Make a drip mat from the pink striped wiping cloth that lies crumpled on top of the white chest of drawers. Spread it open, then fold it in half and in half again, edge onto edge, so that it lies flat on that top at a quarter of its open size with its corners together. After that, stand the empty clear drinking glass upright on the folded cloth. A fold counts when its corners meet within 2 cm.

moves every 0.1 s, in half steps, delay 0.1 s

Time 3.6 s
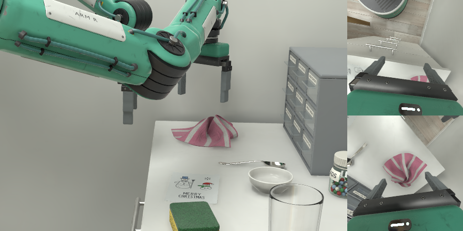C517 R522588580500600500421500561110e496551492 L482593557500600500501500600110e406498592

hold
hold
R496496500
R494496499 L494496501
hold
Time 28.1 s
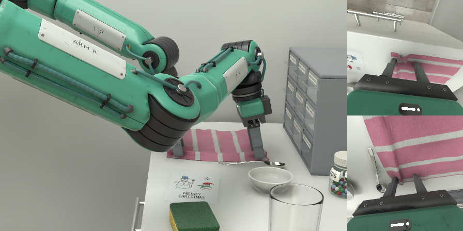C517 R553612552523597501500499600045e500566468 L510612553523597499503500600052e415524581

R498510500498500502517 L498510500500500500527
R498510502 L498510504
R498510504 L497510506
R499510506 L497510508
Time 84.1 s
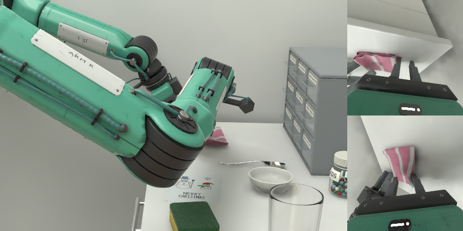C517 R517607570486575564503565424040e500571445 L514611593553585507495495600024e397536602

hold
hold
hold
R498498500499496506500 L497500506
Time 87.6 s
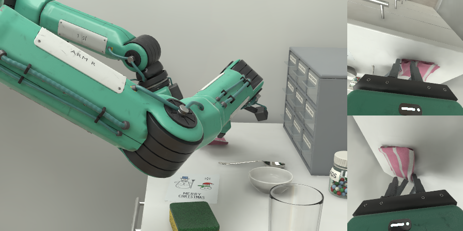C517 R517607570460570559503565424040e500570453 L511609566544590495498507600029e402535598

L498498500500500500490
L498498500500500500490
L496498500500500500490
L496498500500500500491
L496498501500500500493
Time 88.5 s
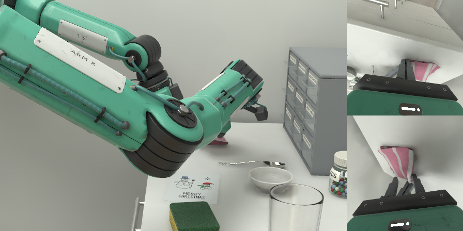C517 R517607570460570559503565424040e500570453 L511610566543590495498507600003e402535597

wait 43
R505498493 L496494501
R512496487 L498492502
R522496487 L498488504
R528496489 L498486504
R537496491 L497484506
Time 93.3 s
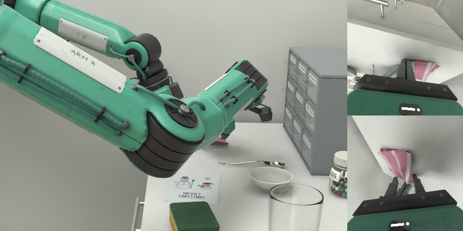C517 R520607568460570559503565424040e500570452 L511608567543590495498507600003e402534598

R539496493 L497486506
R533496496 L497488506
R518498498 L496492501
R508496499 L496494500
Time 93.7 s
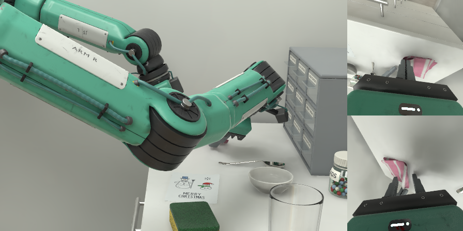C517 R528607566460570559503565424040e501568454 L511606568543590495498507600003e401533599

hold
hold
hold
R498502500490502497494
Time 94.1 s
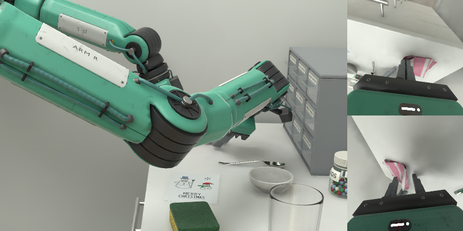C517 R530606566460570559503565424040e501567455 L511606568543590495498507600003e401533599

R498504502481504494500
R498502504473506491500
R498504504469508488500
R498504504469508488500e509468537
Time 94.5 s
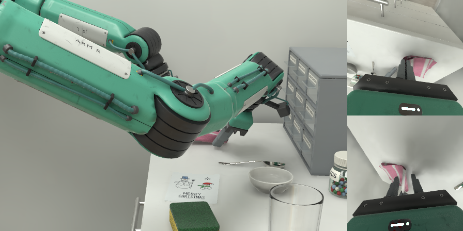C517 R530608566465580549503553415034e503564458 L511606568543590495498507600003e401533599

R498504504467508490500
R498504502467508490500
R498502502469508488500
R500500502473506489500
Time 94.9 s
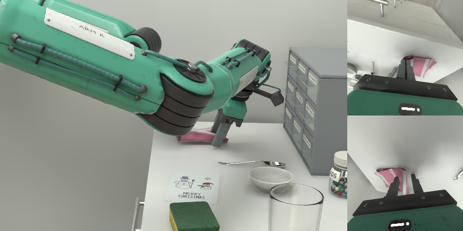C517 R530610567474592530501531405034e504558465 L511606568543590495498507600003e401533599

R498500500479504491500
R496498500488504497500
hold
hold
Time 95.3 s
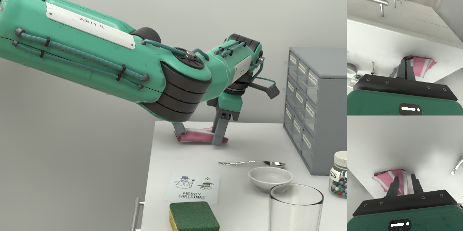C517 R530610568479596518499518402034e504555472 L511606568543590495498507600003e401533599

hold
hold
hold
R496498501
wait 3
R498498500500500500466
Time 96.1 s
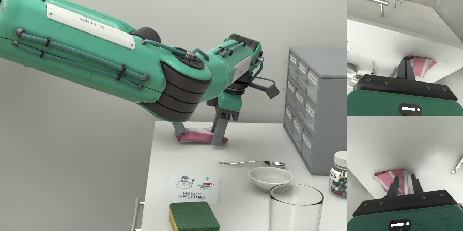C517 R530610568479596518499519402034e504555472 L511606568543590495498507600003e401533599

hold
hold
hold
hold
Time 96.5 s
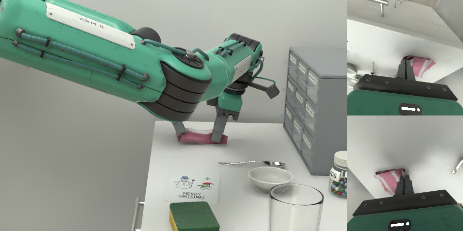C517 R530610568479596519499519402003e504555472 L511605568543590495498507600003e401533599

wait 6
R498498500
hold
hold
R498486504 L497486506504500499500
R497472512498500500500 L499474512508500499500
R498454520496500500500 L501460520512498500500
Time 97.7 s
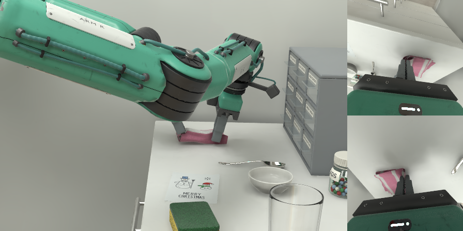C517 R530609568479596518499519402003e504554472 L511605568544590496498506600003e401532599

R499444526496500500500 L503452527512498500500
R500440532496500500500 L502448531512500501500
R502442534494500499500 L502448534510500501500
R501444538 L501448538508500501500
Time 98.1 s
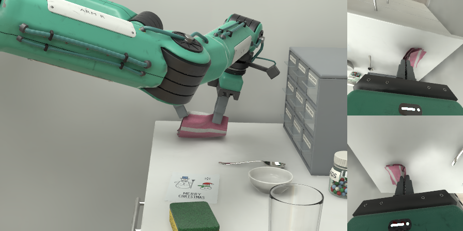C517 R530599574479596516499516401003e503548480 L512596574544590504497497600003e401525600

R503446541496500498500 L501450540508500499500
R503450543496500498500 L503452543506500499500
R501452540494500499500 L503456543504500500500
R500464532 L502464534504500500500
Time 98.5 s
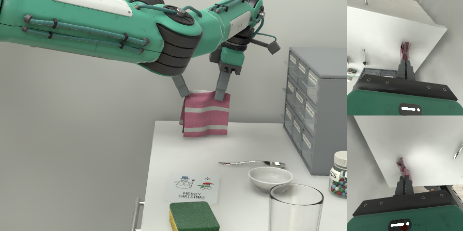C517 R531588583479597512499512401003e500539493 L513585582544590509497492600003e400519601

R499474522 L499476522
R499486508 L499488510
L498494502
hold
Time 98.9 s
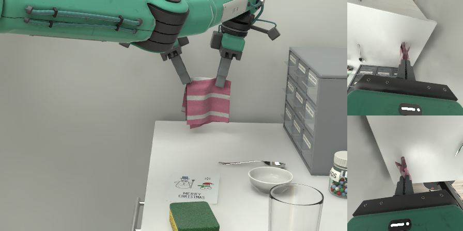C517 R532582588479597510499510401003e495532502 L514580588543590510497490599003e400516602

hold
hold
hold
hold
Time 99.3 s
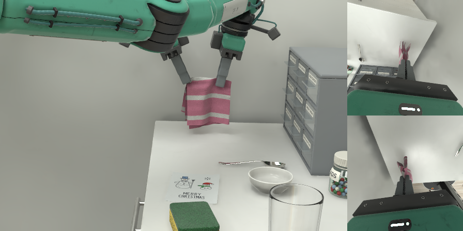C517 R532583588479597510499510401003e495532502 L514580588543590510497490599003e400516602

R495498495
hold
hold
hold
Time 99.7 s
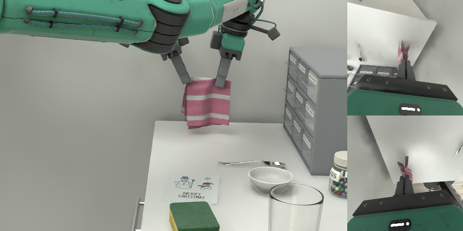C517 R532583588479597510499510401003e495533501 L514580588543590510497490599003e400516602

hold
hold
hold
hold
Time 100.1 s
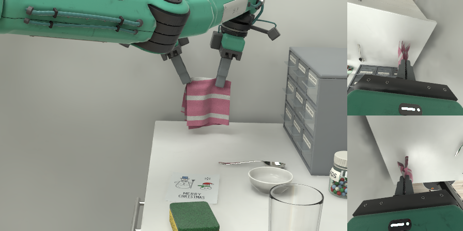C517 R532583588479597510499510401003e495533501 L514580588543590510497490599003e400516602

hold
hold
hold
hold
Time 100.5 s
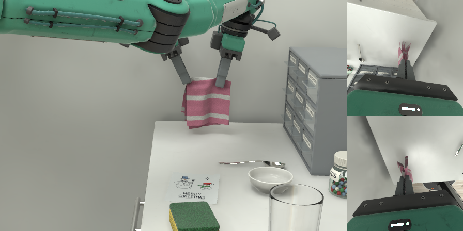C517 R532583588479597510499510401003e495533501 L514580588543590510497490599003e400516602

hold
hold
hold
hold
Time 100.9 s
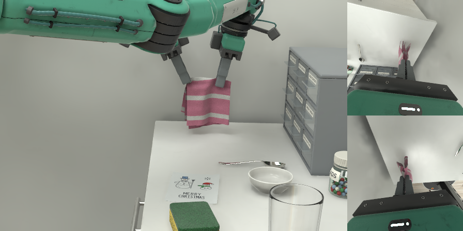C517 R532583588479597510499510401003e495533501 L514580588543590510497490599003e400516602

hold
hold
hold
R497508496504500500500 L497506496504500499500
R497518490508500499500 L497516492510500499500
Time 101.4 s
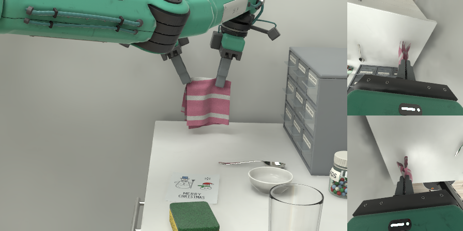C517 R532583588479597510499510401003e495533501 L514580588543590510497490599003e400516602

R496526481514500500500 L498524484516500500500
R497528473520500500500e531544431 L499526474520500500500
R496526467524500501500 L498524468524500501500
R497520463526498501500 L496520465526500501500
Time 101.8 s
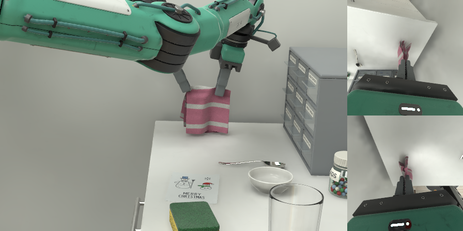C517 R532588585479596520499520402003e501541490 L514585585543588520497480598003e402516599

R497518463524498501500 L496518465524500501500
R494520465522500501500 L497518463522500501500
R494520467522500501500 L496520465520500500500
R496522465520500501500 L496522465520500501500
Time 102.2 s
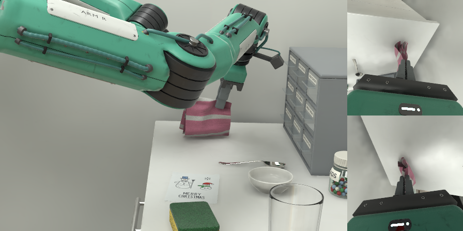C517 R532592577479591536499537407003e505551472 L514590577543583535497462593003e408515592

R497522463518500500500 L496522465518500500500
R496522465516500500500 L497522463516500500500
R496524465514500500500 L496524465514500500500
R496526467514500500500 L496524467512500500500
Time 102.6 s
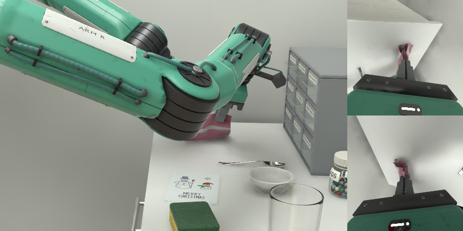C517 R532598569479585549499549413003e506558457 L514595569542578546497450587002e414517584

R496528465512500500500 L496526467512500500500
R496526465510500501500 L496528465510500501500e514538468
R496526467506498501500 L497528463506500501500e509546473
R496526467 L496526467e509540475
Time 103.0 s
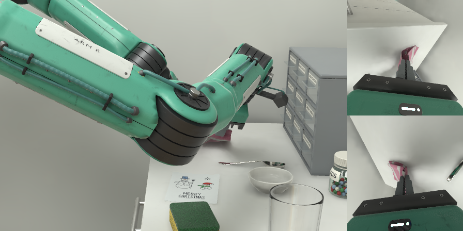C517 R532604561479580556499557418003e504564446 L514601562542574553498443582002e418522576

R497518475502500498500 L497520475e509526477
R496514483 L496514485502500500500e506518483
R497504494 L497504492
hold
